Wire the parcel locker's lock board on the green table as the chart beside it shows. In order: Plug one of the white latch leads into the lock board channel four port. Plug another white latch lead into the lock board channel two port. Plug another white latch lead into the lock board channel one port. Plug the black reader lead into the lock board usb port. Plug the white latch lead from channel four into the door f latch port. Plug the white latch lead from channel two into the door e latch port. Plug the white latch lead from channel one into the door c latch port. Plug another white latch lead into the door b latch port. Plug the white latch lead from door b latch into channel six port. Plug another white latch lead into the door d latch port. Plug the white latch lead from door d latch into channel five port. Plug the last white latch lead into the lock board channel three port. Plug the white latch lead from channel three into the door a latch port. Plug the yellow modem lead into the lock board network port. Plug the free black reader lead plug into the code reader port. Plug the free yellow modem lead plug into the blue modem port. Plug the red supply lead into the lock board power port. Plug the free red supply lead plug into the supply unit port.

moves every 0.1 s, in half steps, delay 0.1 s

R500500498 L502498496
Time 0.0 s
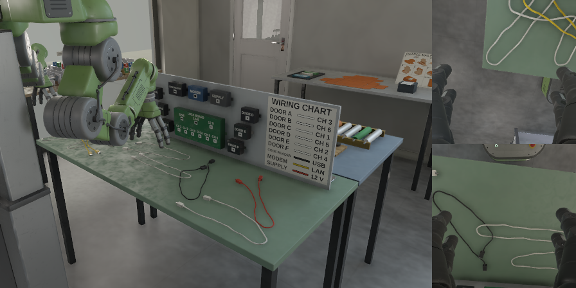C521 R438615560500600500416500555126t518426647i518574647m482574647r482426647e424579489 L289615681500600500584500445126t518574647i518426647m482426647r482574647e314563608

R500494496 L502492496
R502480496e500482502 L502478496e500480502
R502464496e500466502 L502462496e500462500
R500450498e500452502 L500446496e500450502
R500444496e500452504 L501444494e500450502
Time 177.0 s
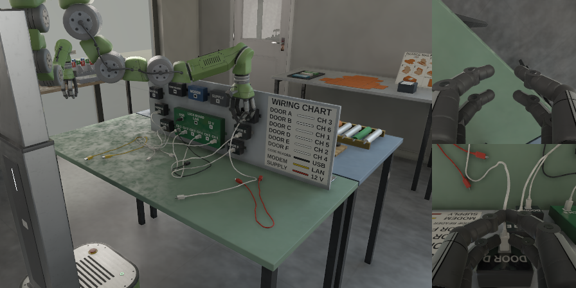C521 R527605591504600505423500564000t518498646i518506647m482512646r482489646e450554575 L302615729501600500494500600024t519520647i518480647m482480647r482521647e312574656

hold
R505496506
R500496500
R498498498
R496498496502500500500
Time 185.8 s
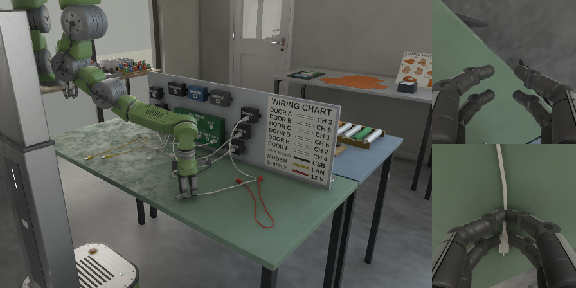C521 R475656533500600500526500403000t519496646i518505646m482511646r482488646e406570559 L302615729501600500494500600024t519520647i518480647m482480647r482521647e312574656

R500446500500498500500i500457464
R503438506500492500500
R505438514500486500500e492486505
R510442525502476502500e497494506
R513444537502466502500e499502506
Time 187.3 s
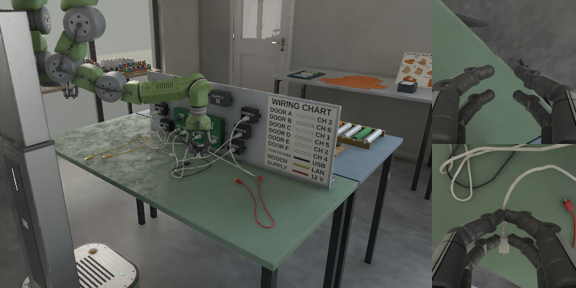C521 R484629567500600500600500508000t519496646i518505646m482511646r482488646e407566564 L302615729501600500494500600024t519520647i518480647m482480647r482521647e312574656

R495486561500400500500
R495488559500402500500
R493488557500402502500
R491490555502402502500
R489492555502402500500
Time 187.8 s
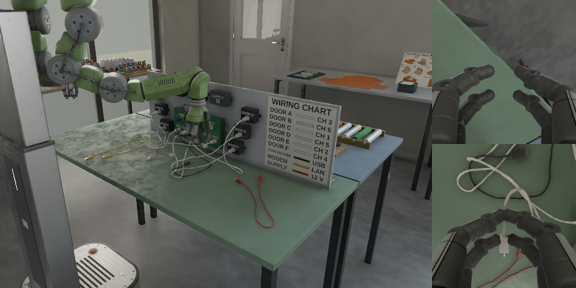C521 R483625584500600500550501587000t519496646i518505646m482511646r482488646e408567568 L302615729501600500494500600024t519520647i518480647m482480647r482521647e312574656

R489496553502402500500
R488500551500404500500
R486506551500406500500
R483510552500412500500
R478516550502422502500
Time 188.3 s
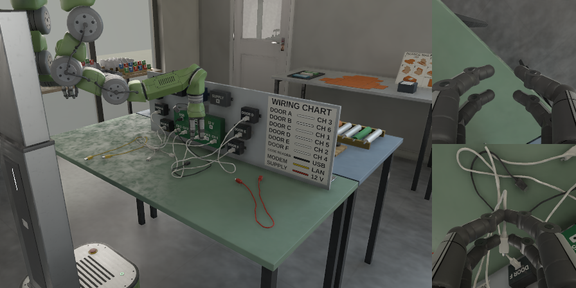C521 R480626598500600499469501595000t519496646i518505646m482511646r482488646e408570571 L302615729501600500494500600024t519520647i518480647m482480647r482521647e312574656

R474522546502434502500
R472528545502444500500
R474532546502454498500
R480534548502464498500
R494536549502476500500
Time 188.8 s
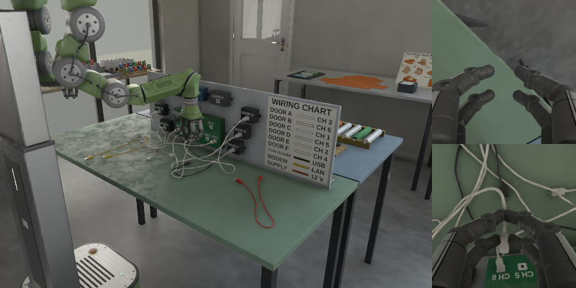C521 R474633611501600500428500570000t519496646i518505646m482511646r482488646e406574573 L302615729501600500494500600024t519520647i518480647m482480647r482521647e312574656

R508538547502486500500
R524536546
R532530541502498498500
R529518534
R520506522
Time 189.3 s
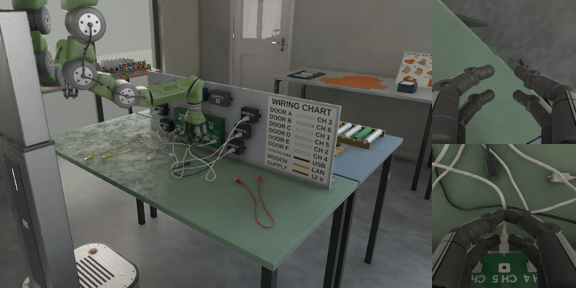C521 R479642622501600501424500565000t519496646i518505646m482511646r482488646e413576578 L302615729501600500494500600024t519520647i518480647m482480647r482521647e312574656

R509500509
R502498502
hold
hold
hold
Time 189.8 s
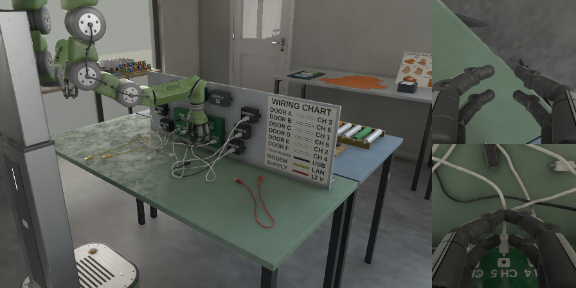C521 R480642624501600501424500565000t519496646i518505646m482511646r482488646e416575581 L302615729501600500494500600024t519520647i518480647m482480647r482521647e312574656

hold
R506498499502496500500e506486503
R510496503502492500500e510486505 Le500494500
R510494505
R507500505
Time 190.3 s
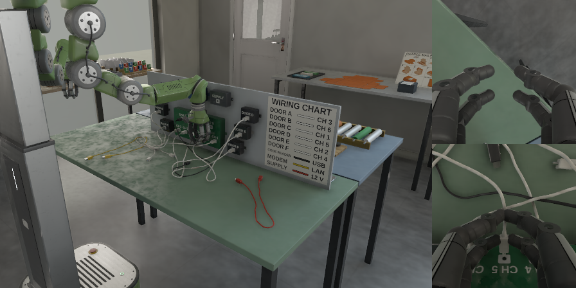C521 R482642625501600502422500562000t519496646i518505646m482511646r482488646e417574581 L302615729501600500494500600024t519520647i518480647m482480647r482521647e312573656

R507498505
R505496506
R505496506
R505494506502500498500
R507494507504500498500
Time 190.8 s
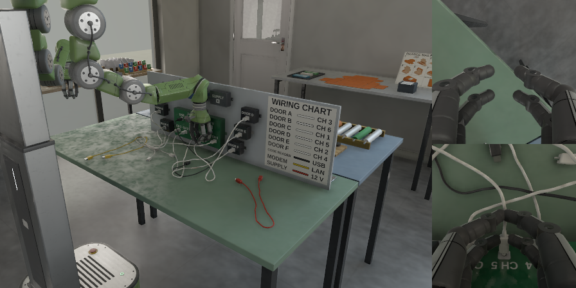C521 R483641626501600501422500562000t519496646i518505646m482511646r482488646e418573582 L302615729501600500494500600024t519520647i518480647m482480647r482521647e312573656

R509494507504500498500
R511496509504500498500
R511496509504500496500
R511494511506500495500
R511494513
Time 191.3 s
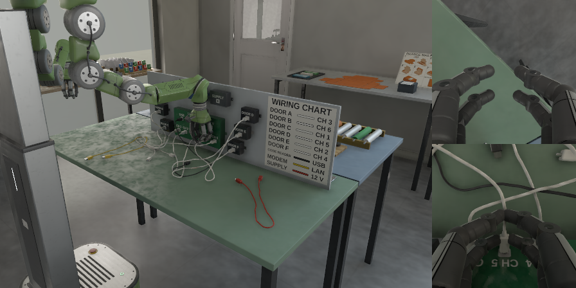C521 R484641627503600503421500562000t519496646i518505646m482511646r482488646e418573582 L302615729501600500494500600024t519520647i518480647m482480647r482521647e312573656

R513494515506502495500
R511496511
R513496511
R513496511504500498500
hold
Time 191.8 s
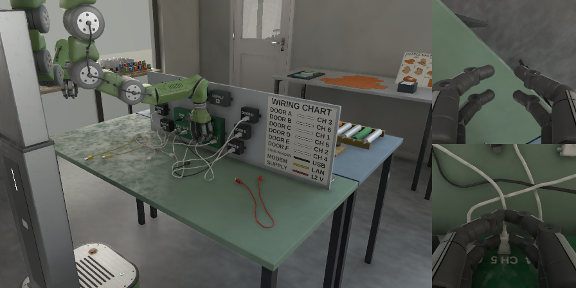C521 R484641628504600505422500562000t519496646i518505646m482512646r482489645e419574583 L301615729501600500494500600024t519520647i518480647m482480647r482521647e312573656

hold
R507496505
R502496500
R500498496
R498498496
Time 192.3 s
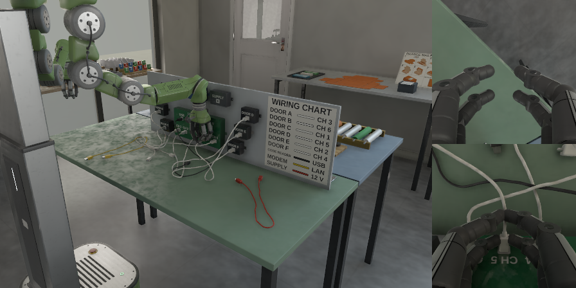C521 R484641628505600506421500562000t519496646i518505646m482512646r482489645e417574582 L302615729501600500494500600024t519520647i518480647m482480647r482521647e312573656

hold
hold
hold
hold
Rt499532477i500457464m500456467r500543468
Rt499522485i500467476m500465478r500534479
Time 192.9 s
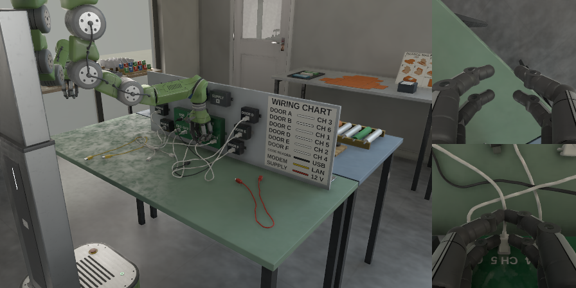C521 R484641628505600506422500562000t519496646i518505646m482512646r482488646e417574581 L302615729501600500494500600024t519520647i518480647m482480647r482521647e312573656

R500496498t499502496i500492494m500488494r500512494
Rt500486500i500512500m500506500r500494500
R500494498t500484501i500516501m500509501r500491501
R500494498t500484502i500519503m500509501r500491501
R495490494t500493501
R491484489498500502500t500499500i500504500m500502500r500498500
